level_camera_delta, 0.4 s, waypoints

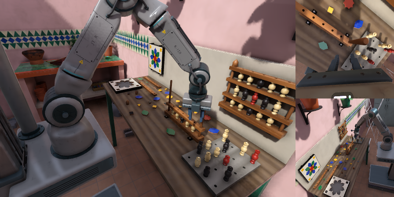R 220 400 556, 14 98 15, 92 -7 -39, 36. Base. Camera 564, 0 48 88, 100 -1 0

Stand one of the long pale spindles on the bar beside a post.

R562491447508534497500 B500500500
